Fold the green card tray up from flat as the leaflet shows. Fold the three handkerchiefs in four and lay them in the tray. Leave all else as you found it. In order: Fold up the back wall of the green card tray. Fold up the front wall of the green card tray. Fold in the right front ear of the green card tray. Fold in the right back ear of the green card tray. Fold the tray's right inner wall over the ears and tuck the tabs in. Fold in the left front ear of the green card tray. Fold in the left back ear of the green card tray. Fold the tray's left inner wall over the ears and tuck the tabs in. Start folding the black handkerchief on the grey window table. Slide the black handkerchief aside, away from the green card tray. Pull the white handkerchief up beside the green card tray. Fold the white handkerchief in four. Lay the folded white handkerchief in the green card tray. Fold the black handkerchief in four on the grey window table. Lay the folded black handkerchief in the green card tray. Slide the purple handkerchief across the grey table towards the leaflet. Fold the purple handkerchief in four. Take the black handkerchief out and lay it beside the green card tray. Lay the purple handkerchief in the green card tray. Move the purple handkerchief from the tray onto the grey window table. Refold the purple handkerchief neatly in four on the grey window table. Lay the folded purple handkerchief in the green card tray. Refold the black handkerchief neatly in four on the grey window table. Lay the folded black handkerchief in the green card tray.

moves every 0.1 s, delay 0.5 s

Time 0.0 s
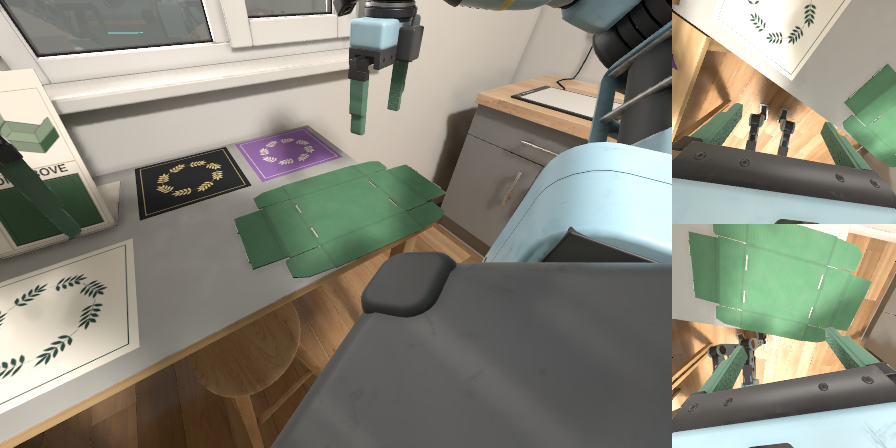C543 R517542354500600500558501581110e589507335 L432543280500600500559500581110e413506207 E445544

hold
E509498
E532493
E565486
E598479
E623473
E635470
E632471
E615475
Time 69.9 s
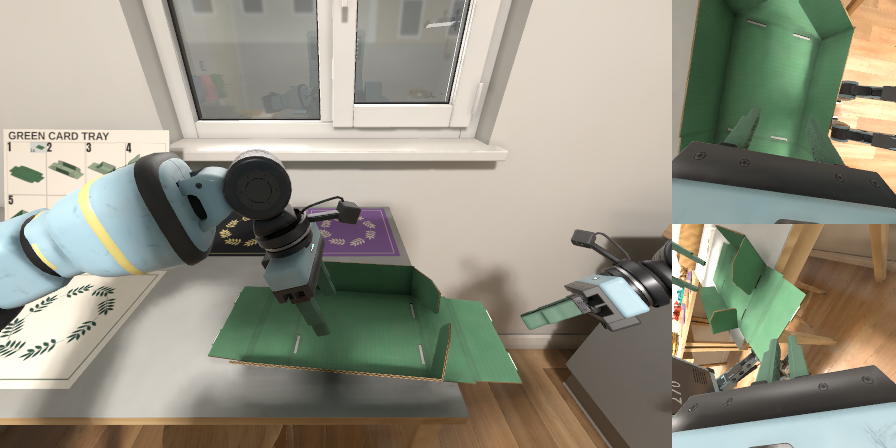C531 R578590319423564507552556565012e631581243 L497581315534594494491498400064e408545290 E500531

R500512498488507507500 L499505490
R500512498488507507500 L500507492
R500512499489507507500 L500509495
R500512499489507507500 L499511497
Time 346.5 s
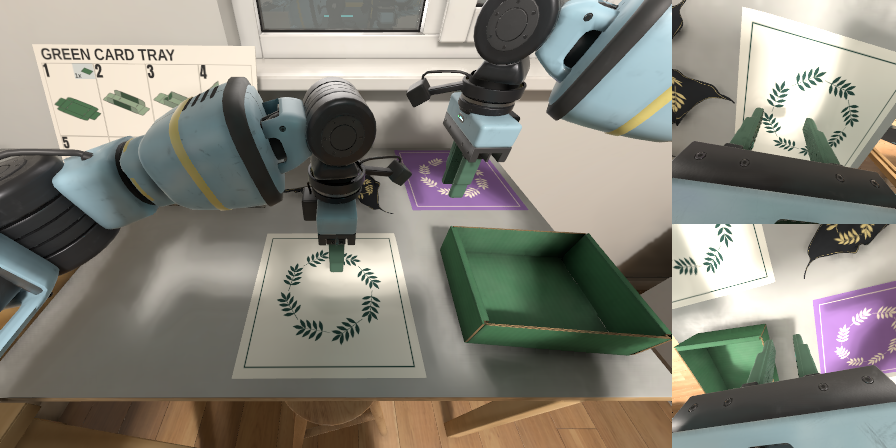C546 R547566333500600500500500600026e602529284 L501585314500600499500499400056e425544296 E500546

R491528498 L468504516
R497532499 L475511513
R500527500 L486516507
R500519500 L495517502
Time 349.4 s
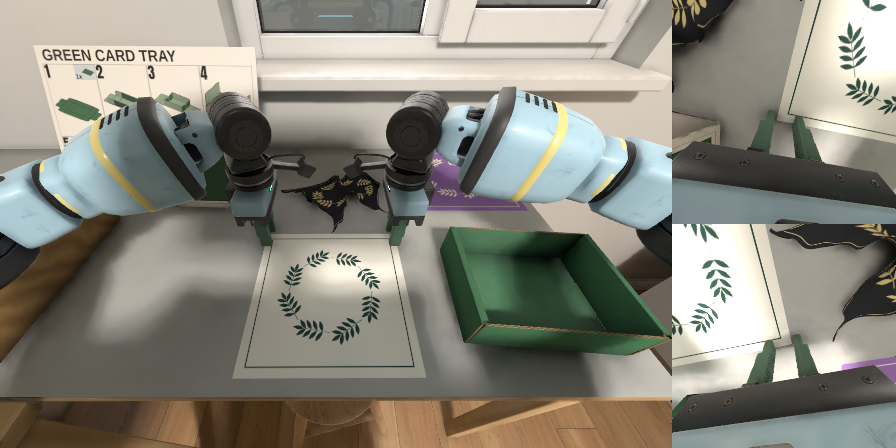C546 R527593331499600497500503600026e592542290 L468594331500600499500499400026e405549290 E500546

R500505500500500499497 L500505500499500500497
L500504500
R500504500500500500496 L500504501500500500497
hold
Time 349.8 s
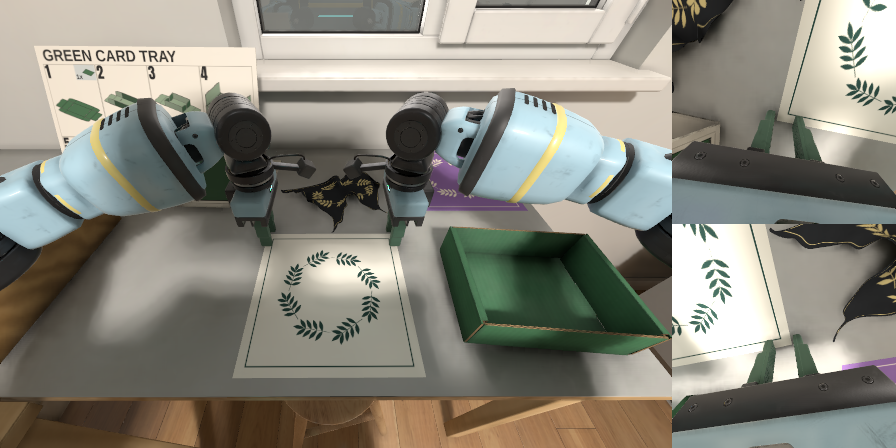C546 R527593331499600498500502600026e592542290 L468594332500600499500499400026e404550290 E500546

hold
hold
hold
hold
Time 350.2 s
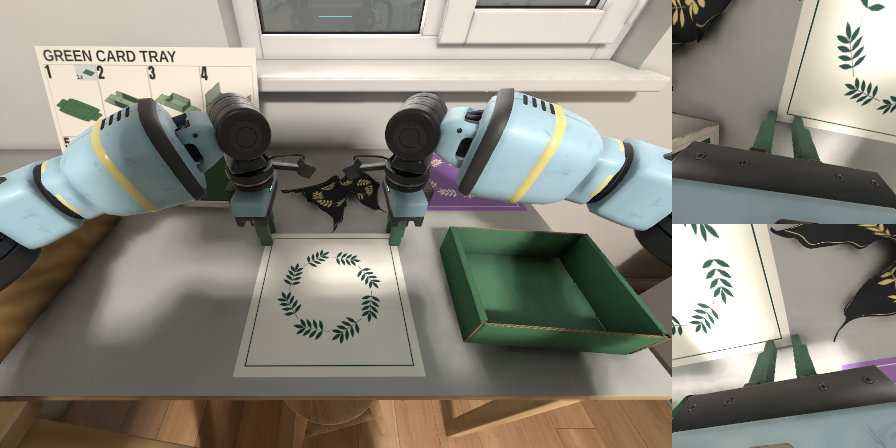C546 R527593331500600498500502600020e592542291 L468594332500600498500498400020e405550290 E500546

L500505501
hold
L500504501
hold
R501505501
hold
R501504501500500499496 L500504501500500501496
hold
R500504501500500500500 L500505501
hold
R500505501500500500497 L499504501500500500497
R500504501500500500497
hold
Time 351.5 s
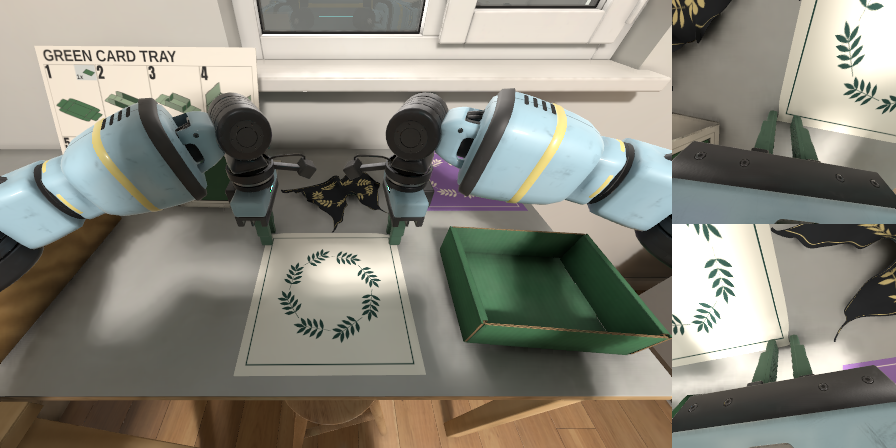C546 R527593331500600497500503600017e592543291 L469594332500600498500498400017e405550290 E500546

hold
R501505501500500499496 L500504501500500500496
hold
R501504502 L500505501
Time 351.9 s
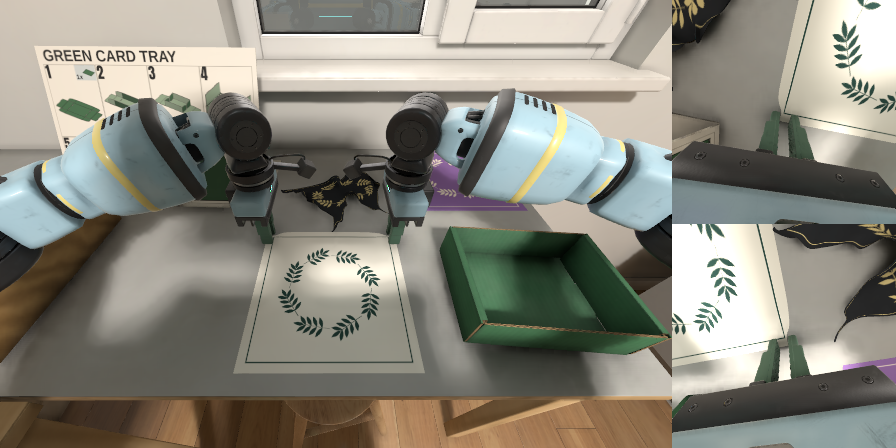C546 R527593331499600497500503600014e592543291 L468594332500600498499498400014e405550290 E500546

hold
R500504501500500500497 L499505501500500501497
R500504501500500500507
L500504501500500500504
R500505501
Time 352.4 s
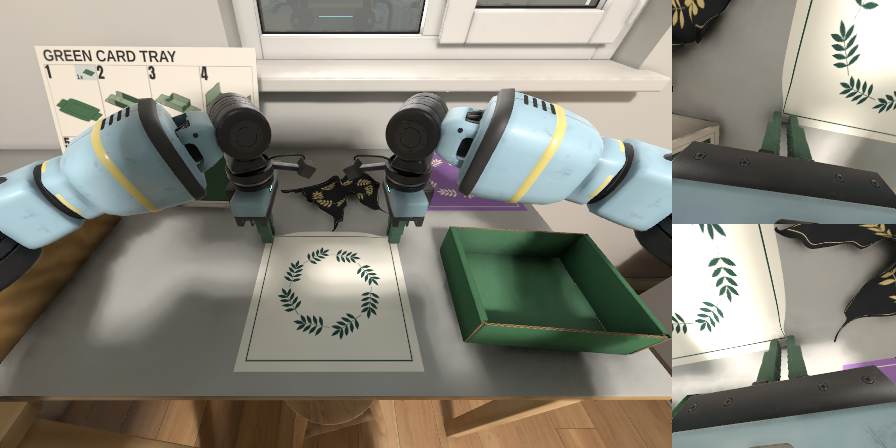C546 R527593331500600497500503600010e592543291 L469594332500600498499498400010e405550290 E500546

hold
L500505500
R500504500500500500493 L500505500500500501492
hold
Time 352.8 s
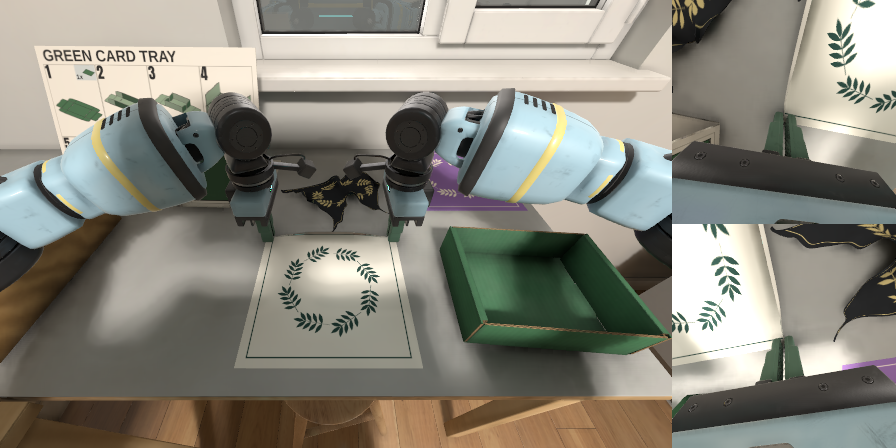C546 R527593331499600497500503600005e592543291 L468594332500600498499498400005e405550290 E500546

hold
L499504500
hold
hold
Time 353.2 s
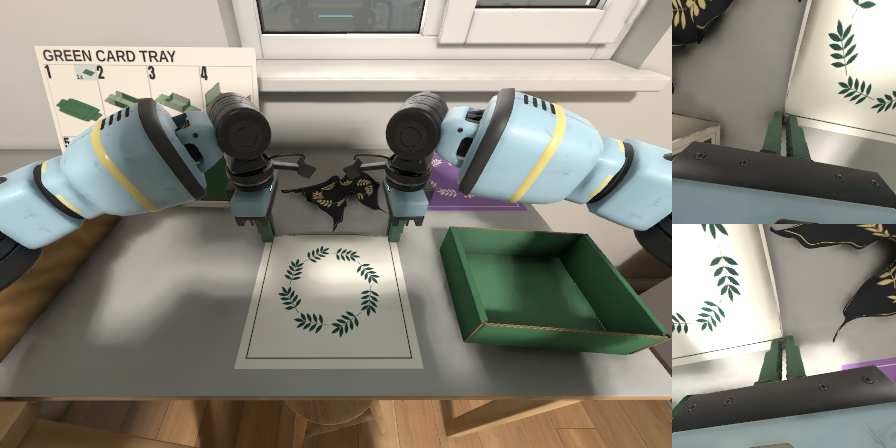C546 R527593331499600497500503600007e592543291 L469594332500600498499498400006e405550290 E500546

L499505500
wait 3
R501502501 L500502500
R501498501501500499500 L500498500
R500493501 L500493500501500500500
R500488500502500500500 L500488499
R500486498 L500486498
R500486497 L500486497
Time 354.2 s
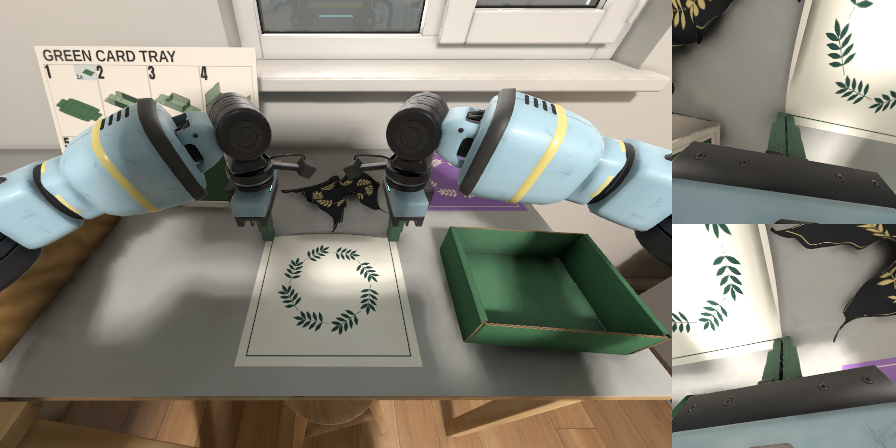C546 R527593331499600498500502600002e592543291 L469594332500600499499499400000e405550290 E500546

R500486497 L500487496
R500486497 L500488496
R500489497 L500489497
R500493498 L500492498
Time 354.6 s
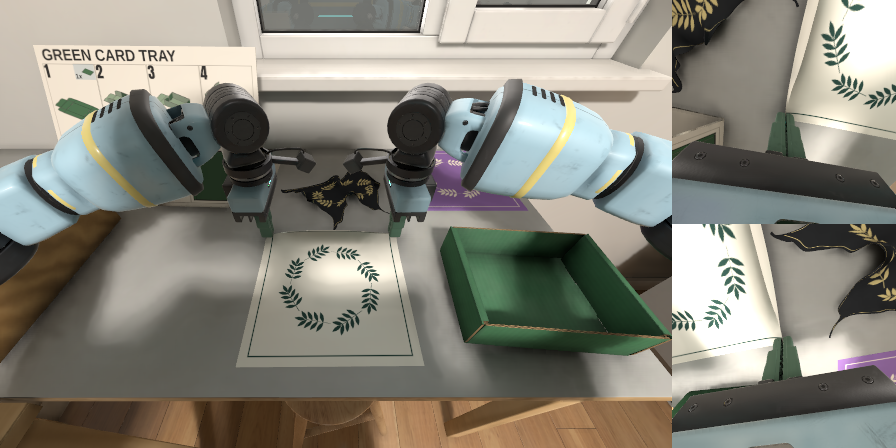C546 R527590331500600500500500600002e592541290 L469591331500600500499500400000e404548290 E500546

R500496499
L500499500
hold
hold
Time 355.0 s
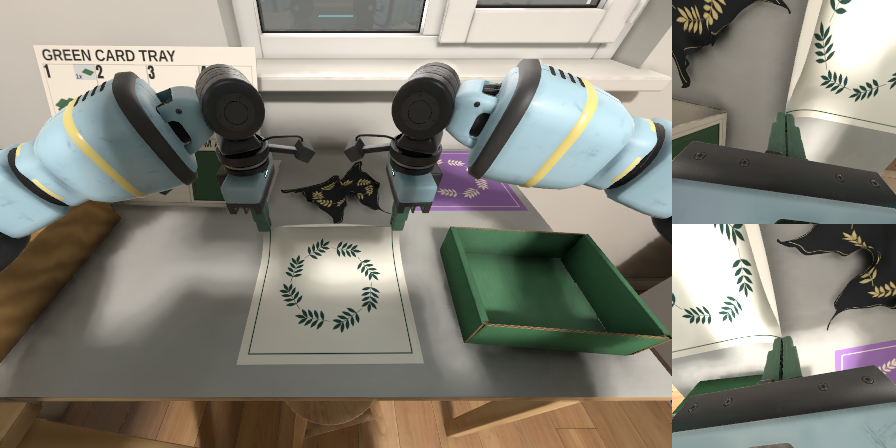C546 R527584330500600500500500600002e593538290 L469586330500600500499500400000e404546290 E500546

hold
hold
hold
hold
R500497497 L500497497e497494499
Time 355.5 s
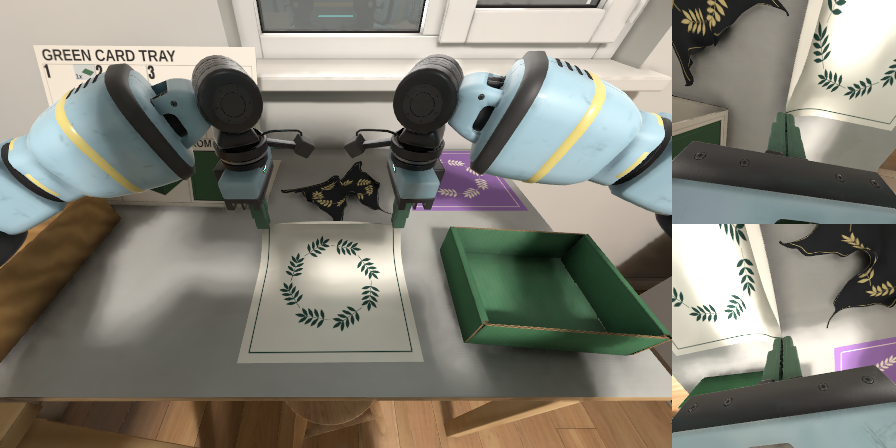C546 R527582329500600500500500600002e593537290 L469583329500600499499499400000e404545290 E500546

R500493494 L500493494e495489498
R500488490 L500488490e495486498
R500486488 L501486488e496487498
R500485486 L501485486e495488497
R500485486 L500485486e494485496
R500487485 L500487484e494485496
R500489483 L500488483e494487496
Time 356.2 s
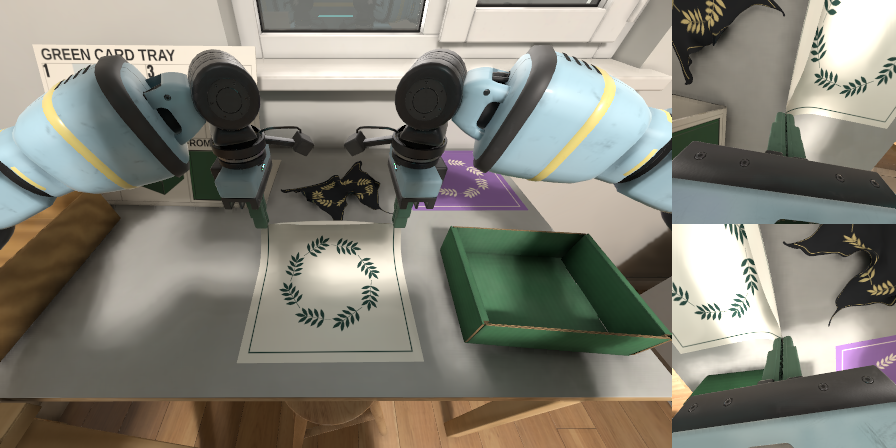C546 R527581328500600500500500600002e593537289 L469582328500600500499500400000e403542290 E500546

R500489482 L500489482
R500490482e504492497 L500490482
R500492482e506492496 L500492482
R500494481 L501494481
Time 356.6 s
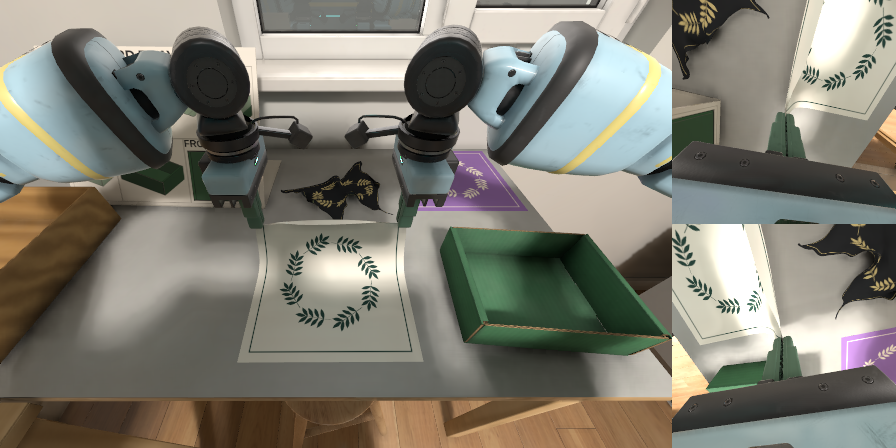C546 R527575322500600500500500600002e595534288 L469576322500600500499500400000e401537289 E500546

R500496480 L501497480
R499498481 L500498480
R499499484 L500499484
R500499489 L500499489
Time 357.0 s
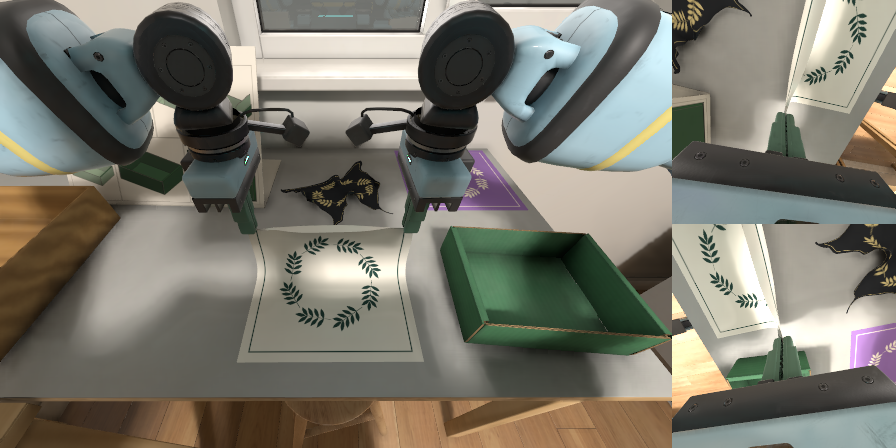C546 R527570314500600500499500600002e597531287 L468571315499600500499500400000e398532287 E500546

R501499494 L501499494
hold
L500500500
hold
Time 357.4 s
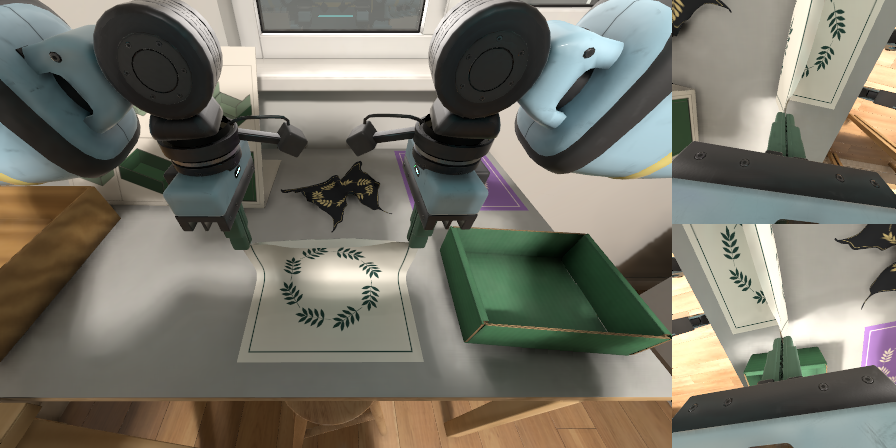C546 R527568305500600500500500600002e599530286 L468569305499600500499500400000e396531286 E500546

hold
hold
hold
R499502496 L500502496
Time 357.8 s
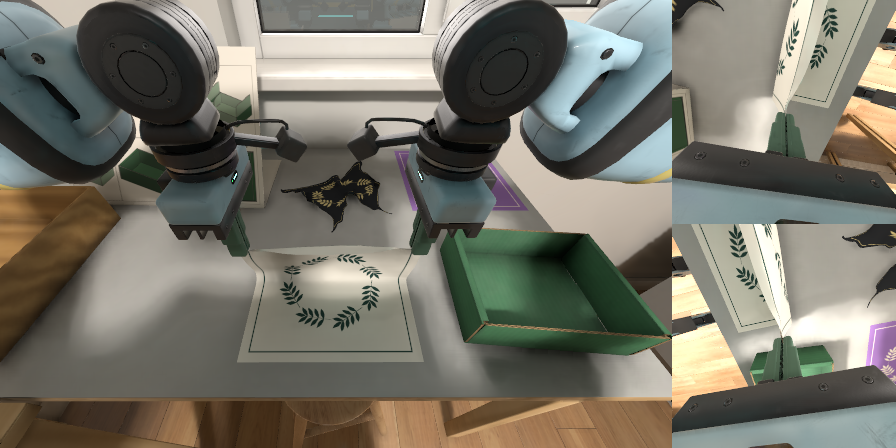C546 R527567303500600500500500600002e600529285 L469569303499600500499500400000e396531285 E500546

R499505491 L500505490
R500507485 L500507485
R500509481 L500509482
R500510480 L500510480
R500511481 L500511481
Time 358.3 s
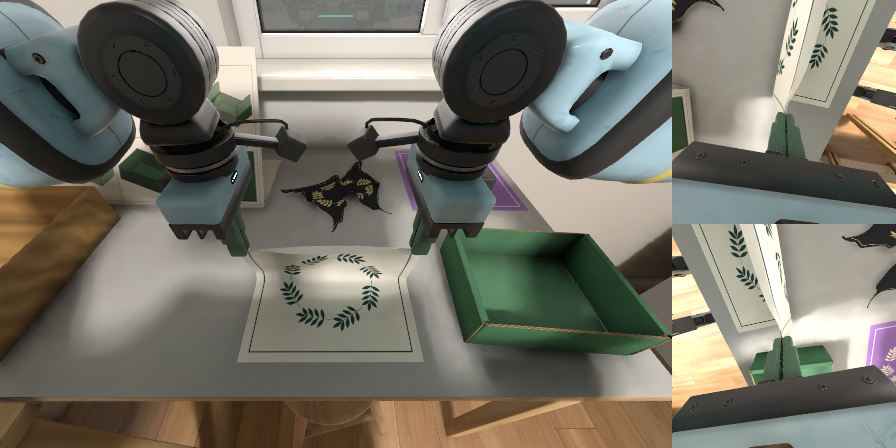C546 R527567303500600500500500600002e600529285 L468569303499600500499500400000e395531285 E500546

R500513483499500501500e504504498 L501514483
R500516484e504504498 L501516484
R500517485 L500517485
R500517486 L500517486
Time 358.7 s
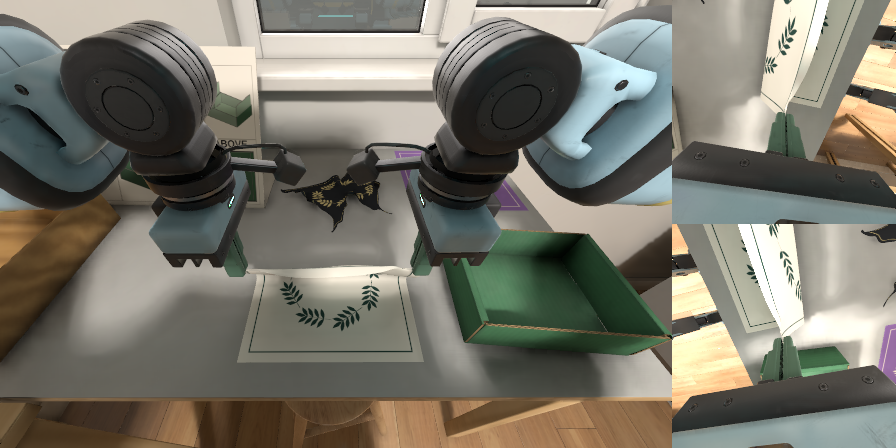C546 R527570297500600500500500600002e601531285 L468571297500600500499500400000e394533285 E500546

R500517488 L500518488
R500518489 L500519489
R500516491 L500516491e498504499
R500511494 L500511494e498502499
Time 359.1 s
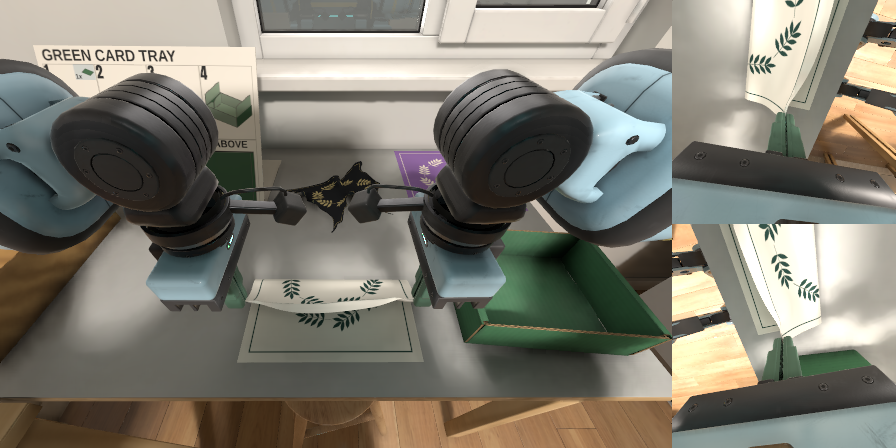C546 R527576289500600499500501600002e603533284 L469577289500600500499500400000e393535284 E500546

R500506497 L500505497
hold
hold
hold
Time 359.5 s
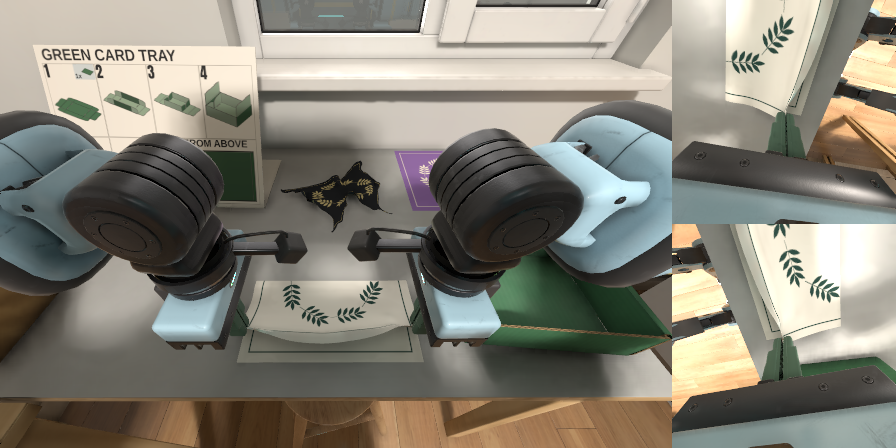C546 R527585283500600499500501600002e604537284 L469586283500600500499500400000e392540284 E500546

hold
hold
R500504499 L500504500
R500507498 L500508499
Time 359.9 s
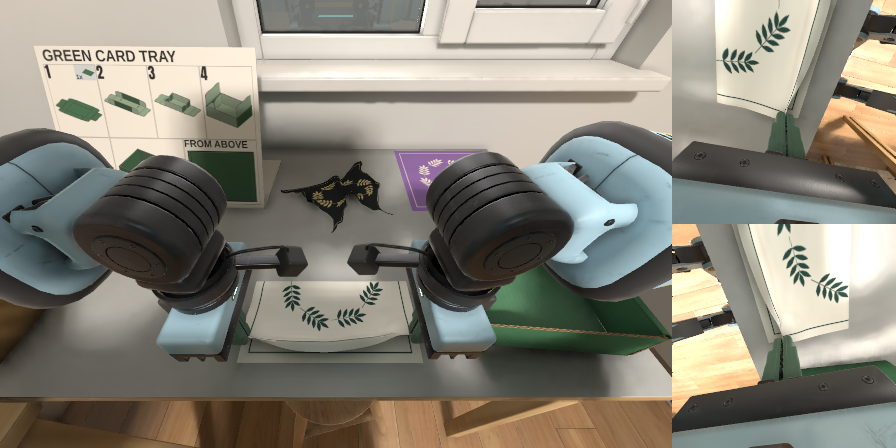C546 R527587282500600499500501600002e604539284 L468588282500600500499500400000e391541284 E500546

R500509498 L500510497
R500509498 L500509497
R500506498
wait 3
R500500501500500500510 L500500500500499500512
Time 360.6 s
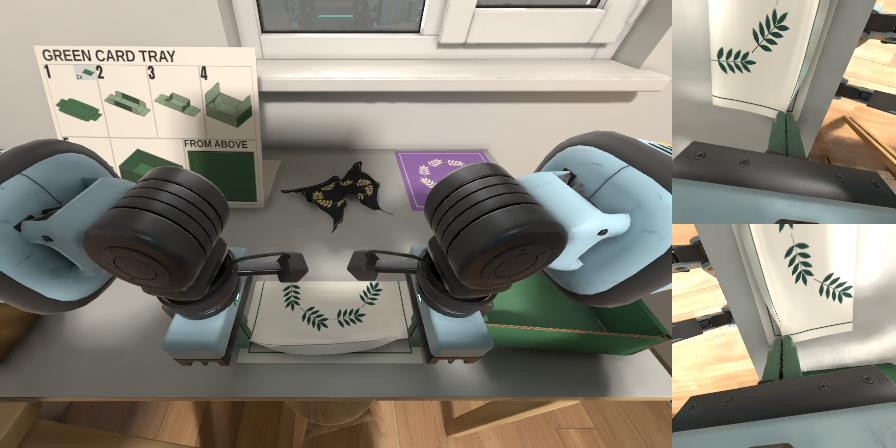C546 R527590282500600499500501600002e604540284 L469591282500600500499500400000e391542284 E500546

hold
hold
hold
R500500500500500500510 L500500500500500500510
hold
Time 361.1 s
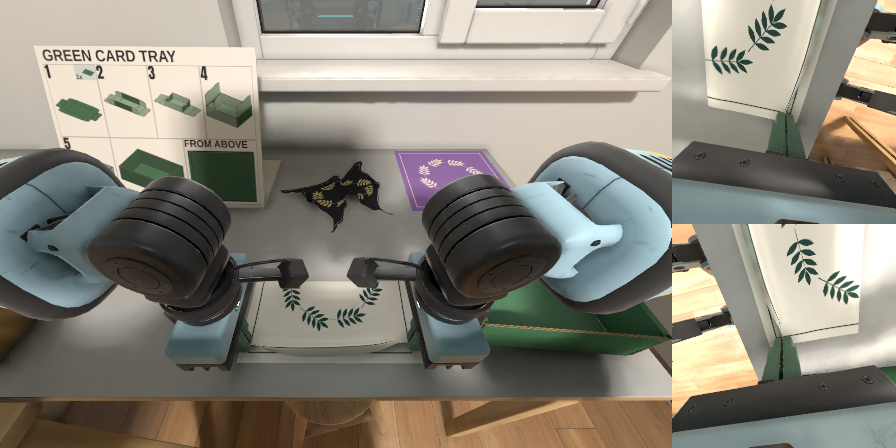C546 R527591281500600499500501600002e604541284 L469592281500600500499500400000e391543284 E500546

R500500500500500500508 L500500500500500500508
hold
hold
hold
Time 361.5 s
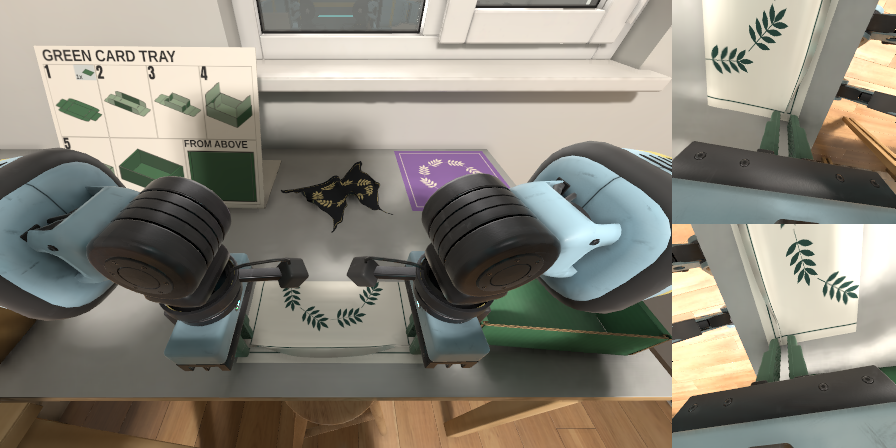C546 R527591281500600499500501600012e604541284 L469592281500600500500500400012e391543284 E500546

R500495500 L500496500
R501490500 L500490500
R502484500 L499484501
R503481501 L497481502
R506481503 L493481502
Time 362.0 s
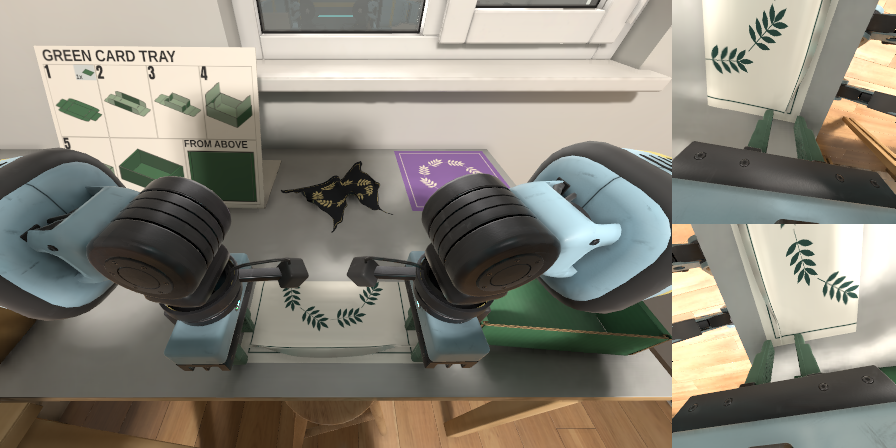C546 R527591281500600499500501600030e604541284 L469592281500600500500500400030e391543284 E500546

R510482504 L489482504
R513483505 L488483505
R512484505 L488484505
R510487504 L490487504
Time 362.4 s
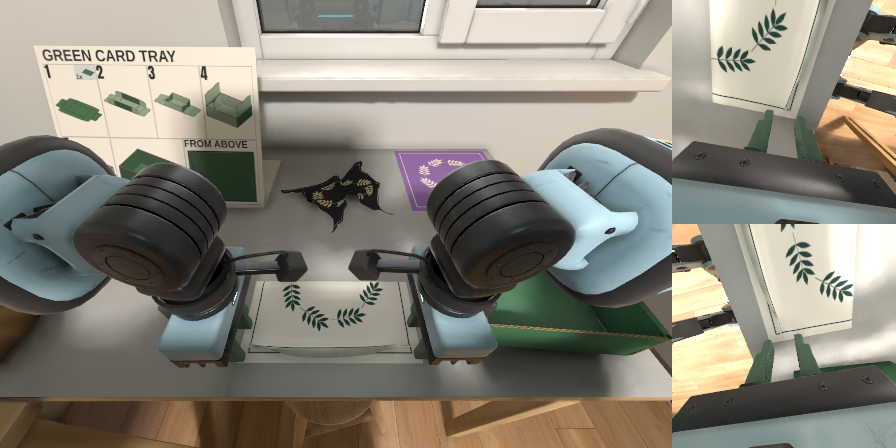C546 R527587281500600499500501600030e604539284 L468588281500600500500500400030e391541284 E500546

R507490503 L493490503
R504495502 L496495501
hold
L500500500
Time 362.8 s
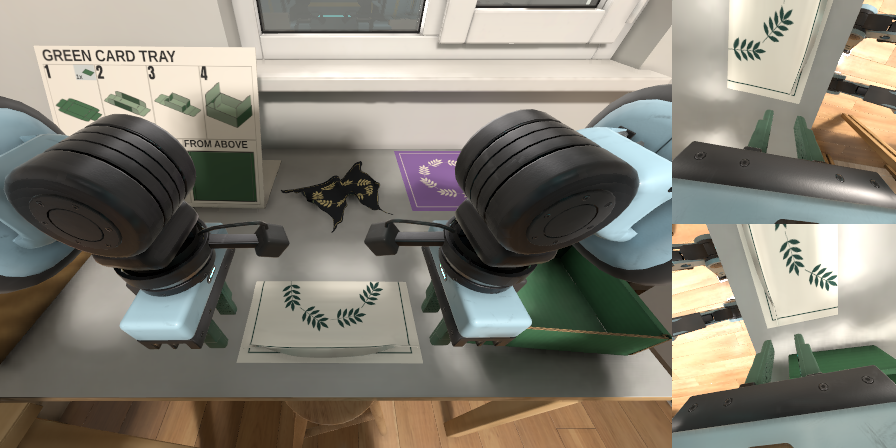C546 R531579283499600499500501600030e608535282 L464581283500600500500500400030e388537281 E500546

hold
hold
R499500502500498500500 L503501500500498500500
R499501506500494500500 L507501499500495500497
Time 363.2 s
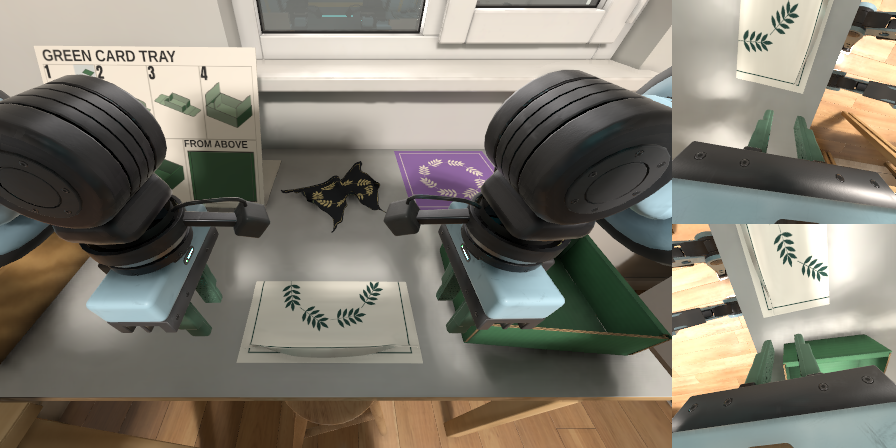C546 R535575284499600499499501600030e611533280 L461576284500600500500500400030e385535279 E500546

R499501510500490500500 L512501499500491500500
R498501512500488500497e497499502 L515502498500488500500e514495509
R497501512500488500500 L516502498500487500500e515493509
R497500512501487500500 L516502498500487500500
R498500513501487500500 L516502498500487500500
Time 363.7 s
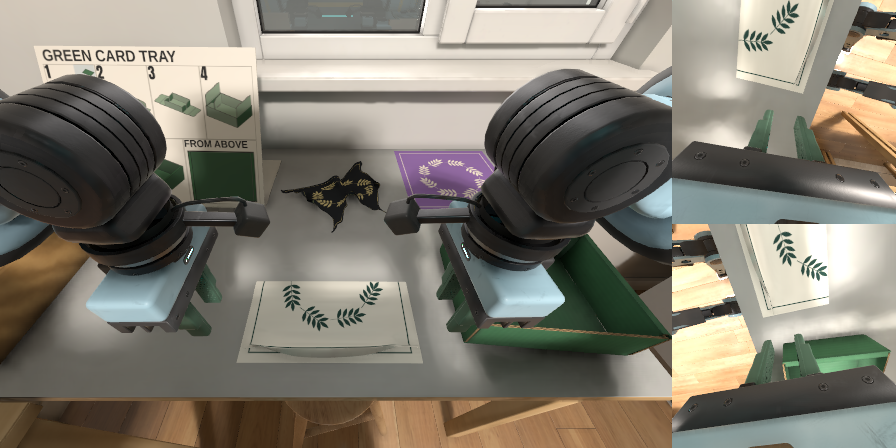C546 R534575285500600499498501600030e610534280 L461576284500600500501500400030e386535279 E500546

R498501513500487500500 L517502498500487500497
R498501513500487500500 L517502498500487500500
R498501513500488500497 L516502498500487500500
R497501513500488500500 L516502498500487500500
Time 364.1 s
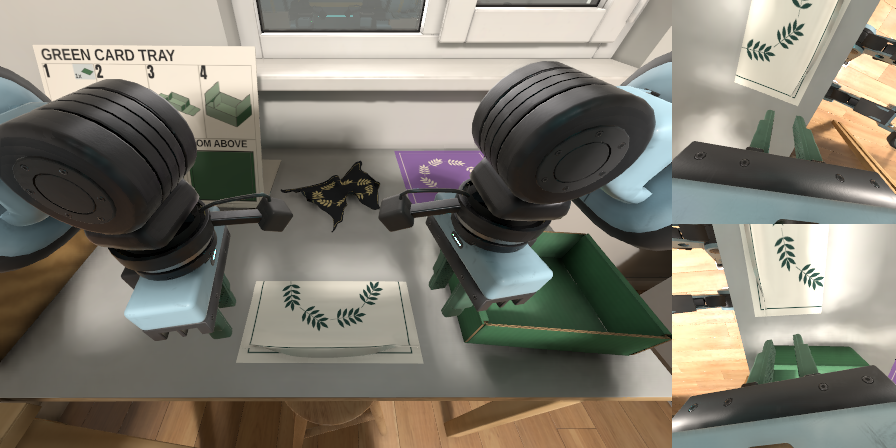C546 R534575289500600499482501598027e609533281 L467576283500600500517500401027e391533283 E500546

R497501513500487499496 L516502498500487500500
R498501513501487499500 L516502498500487500500
R498501512501487500500 L517502498500487500497
R498501510500487500500 L516502498500488500500
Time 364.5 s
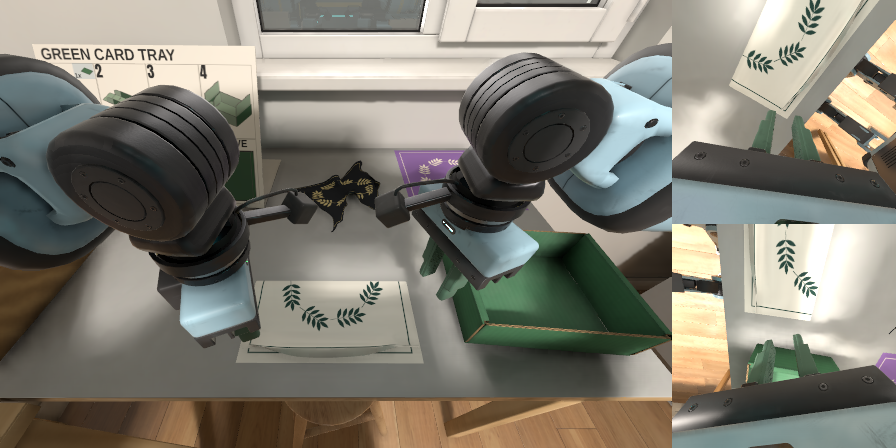C546 R533575295500600499463501593027e607535282 L475577282500600500536500407024e398532287 E500546

R498502509500487500500 L516502499500488500500
R497504508500488500500 L517502499500487500500
R497505506500488500500 L518503498501487500500
R498505504500487500500e498500501 L519503499501487500500
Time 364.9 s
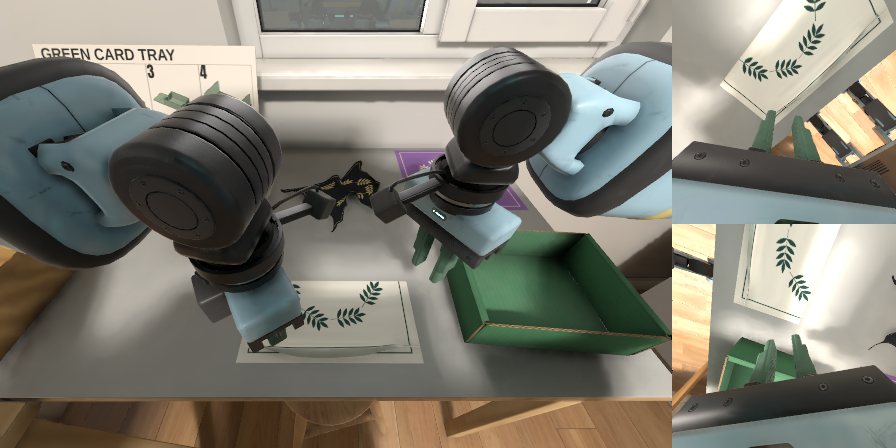C546 R532575300500600499448501585023e605536284 L481578281499600499552500415024e405531290 E500546

R499504504500487500500 L519503499500487500500
R498504504500487500500 L519504499500487500500
R498505504500487500500 L518504499500487499500
R498505504500487500500 L519503499500487499500e517495502
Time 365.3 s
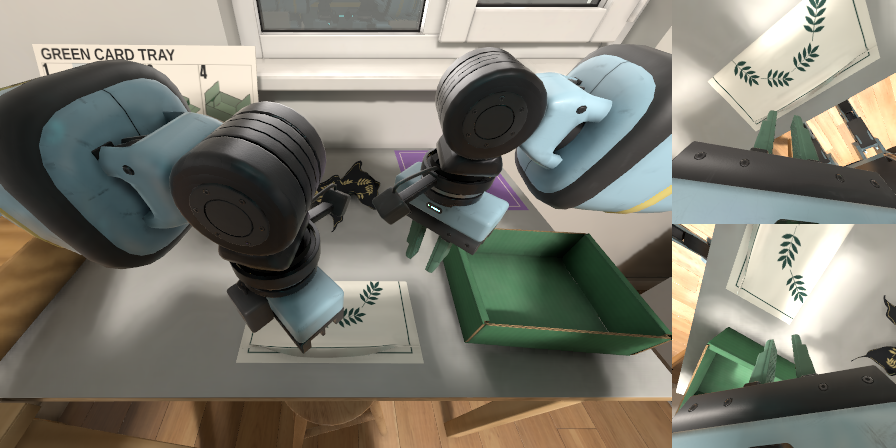C546 R531576305500600499430501572023e603537285 L489579280499600499569500428021e413530292 E500546

R498505504500487500500 L519503499500487500500e519496502
R498505504500487500500 L519504499500487500500e519499502
R498505504500487500500 L519504499500487500500
R498505504500487500500 L520503499501487500500
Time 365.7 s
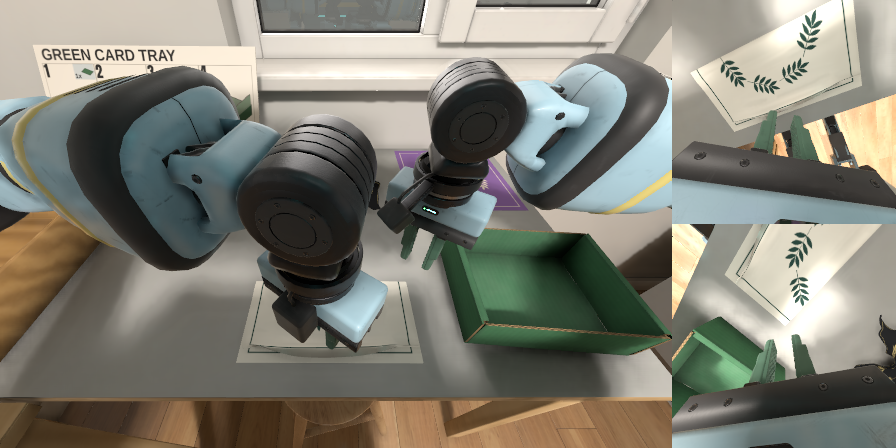C546 R530578307501600499418501557023e602538286 L497581280499600500582500443021e421529294 E500546

R498505503500488500500 L520503499501488500500
R498506501500488501500 L520505500500488500500
R498508498500487501500 L521507500500487500500
R498511493500487501500 L524510501501487500500
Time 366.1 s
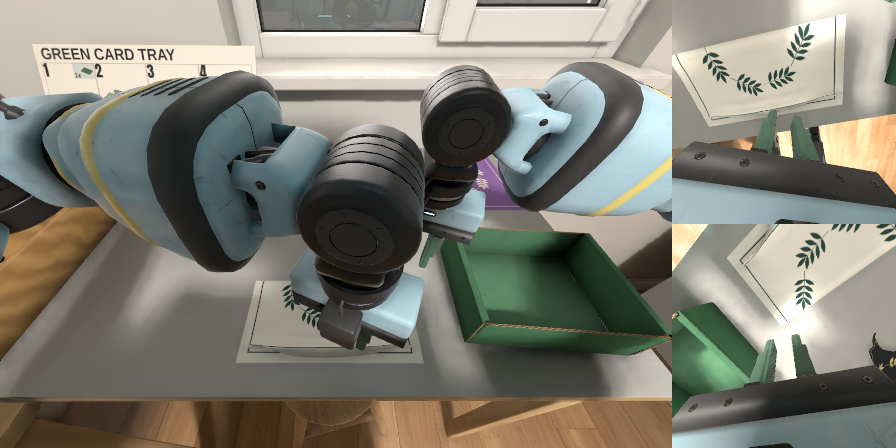C546 R529580308501600499409501542023e601539286 L504582279500600499591500458021e429528295 E500546

R498513489499488501500 L527512502502488501500
R499511489499490501500 L524512503501490501500
R500508491499493501500e505502497 L518510502501493500500
R499504495500496501500 L509505501501496500500
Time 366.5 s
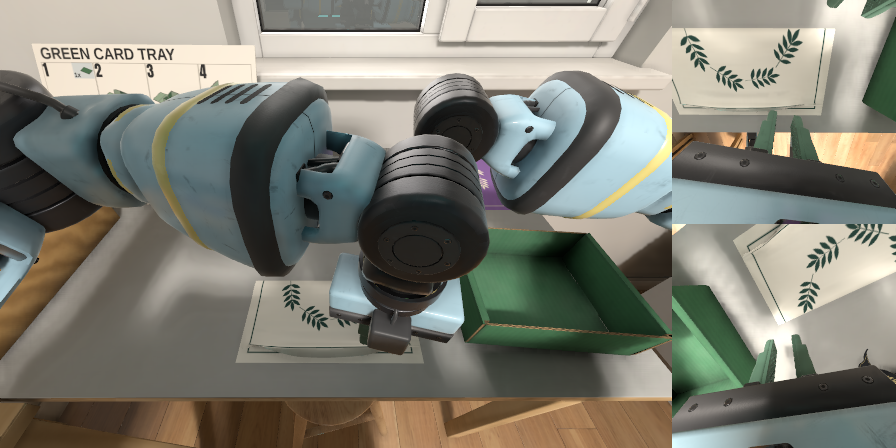C546 R528582309501600499403501523023e600541287 L513583279500600500597500476021e438528295 E500546

hold
L500501500
hold
hold
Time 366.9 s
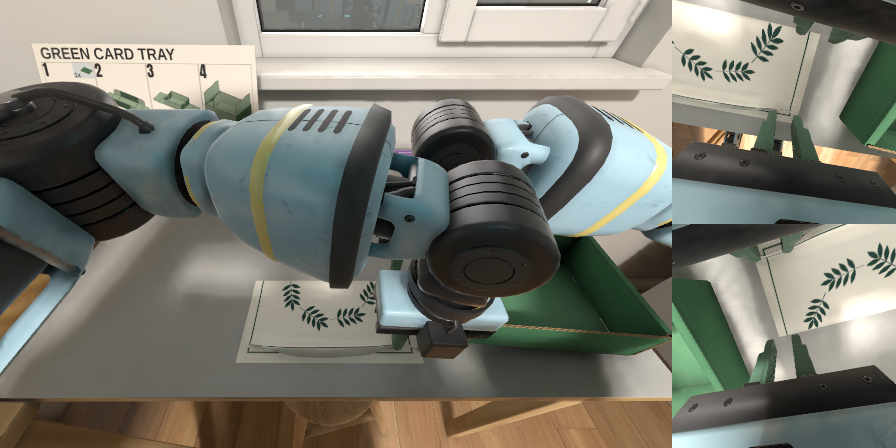C546 R527587306499600498400499503023e601544286 L525588279498600501600502496021e450530294 E500546

R500501500 L500501500
R500503501 L500502500
R500504501 L500504499
R500505501 L501506499
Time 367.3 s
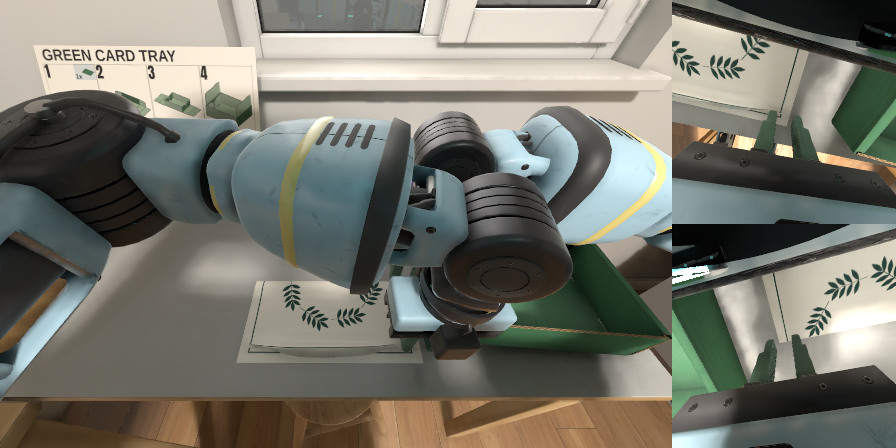C546 R527589305498600498400498500023e602545286 L527590280498600501600502500021e452531294 E500546

R500506501 L501506499500501500500
R500506501 L501505499
R500504500501501500500 L501505499
R500503500 L500504499
hold
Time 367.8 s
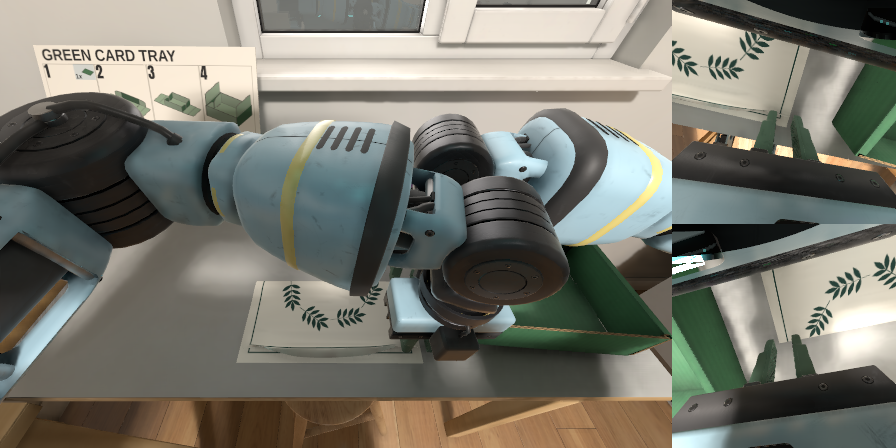C546 R527590305498600498400498500023e602545286 L527591279498600501600502500021e452531294 E500546

hold
hold
R500501500 L500501500
R500502500 L500502500
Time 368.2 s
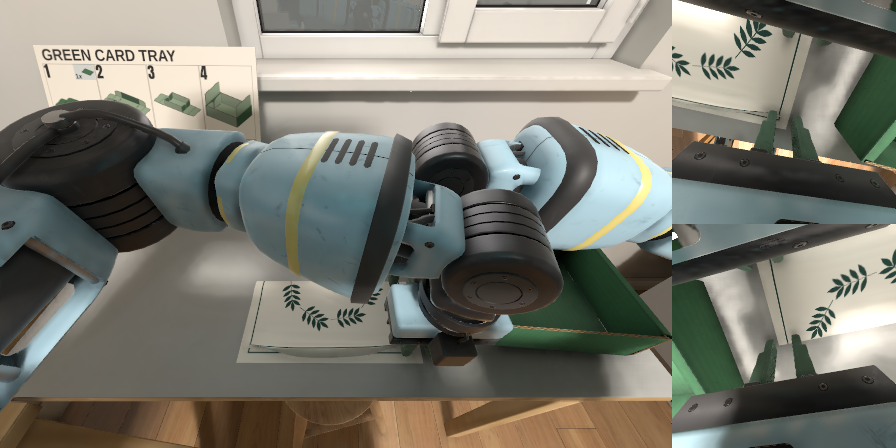C546 R527592305498600498400498500023e602547286 L528593279498600501600502499021e453532294 E500546

R500503500 L500503500
R500503500
R500504500
hold
R500504500499500500497 L500504500499500500497
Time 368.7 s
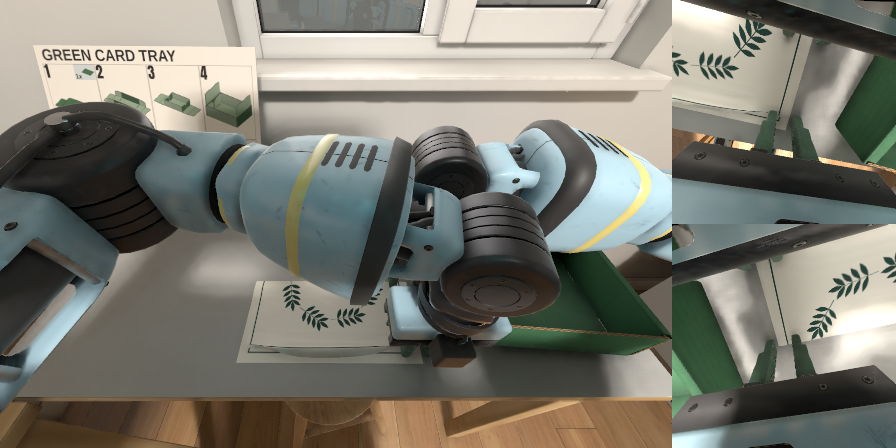C546 R527593305498600499400498501023e602547286 L528594279498600501600502499021e453533294 E500546

hold
R500504500500500500496 L500503500500500500496
hold
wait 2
R501503500500500499496 L501503500499500499496
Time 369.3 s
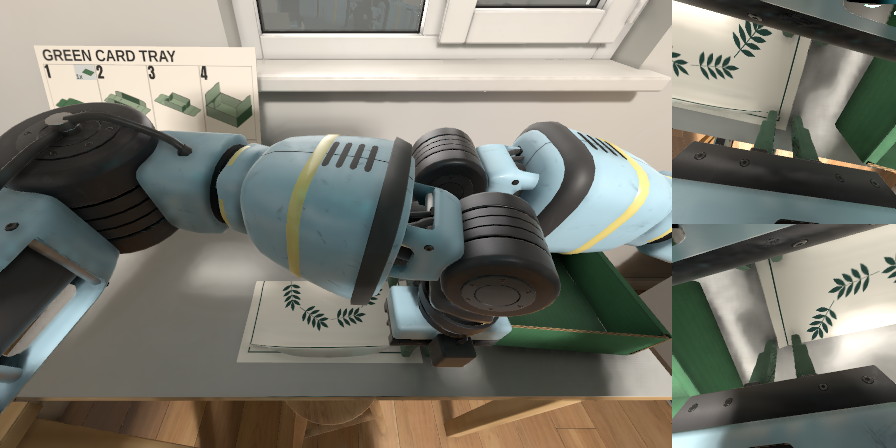C546 R527593305498600499400498501022e602547286 L528594279498600501600502499021e453533294 E500546

hold
R502504500
L501503500500500500500
R502504500499500499497 L501504500500500500497
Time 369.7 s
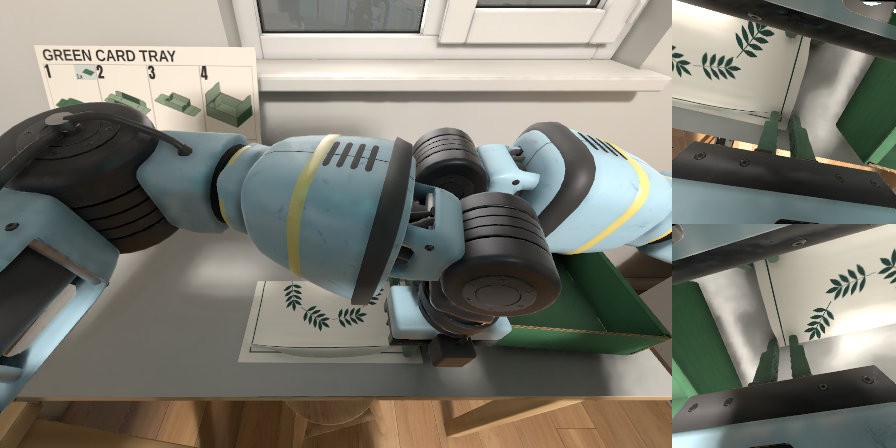C546 R527593305497600499400497501016e602547286 L527594279498600501600503499016e453533294 E500546

hold
L501503500
hold
R501504500500500500497 L501503500500500500497
hold
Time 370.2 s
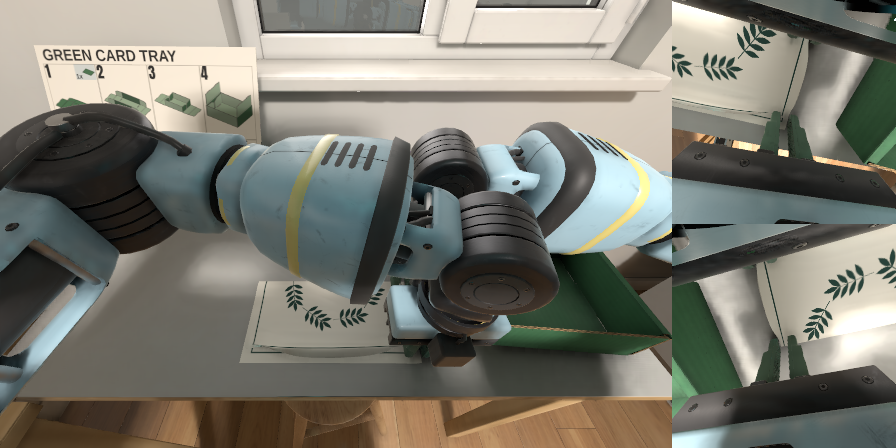C546 R527593305497600499400497501012e602547286 L528594279498600501600502499012e453533294 E500546

R501504500500500499505 L500503500500500500506
hold
hold
R500503500 L500504501
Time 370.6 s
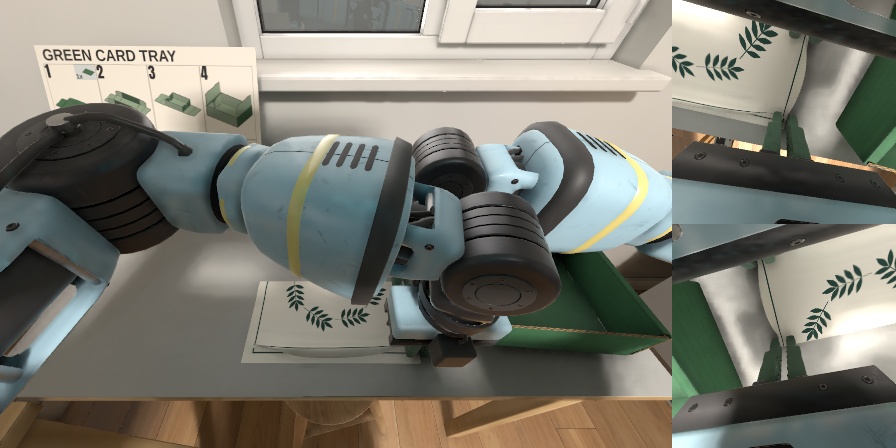C546 R527593305498600499400498501009e602547286 L528594279498600501600502499009e453533294 E500546

L500504501499500500497
R500504501
R500504501500500500504 L500503500500500500505
R500504500500500500504
R500504500500500500491 L500503500500500500495
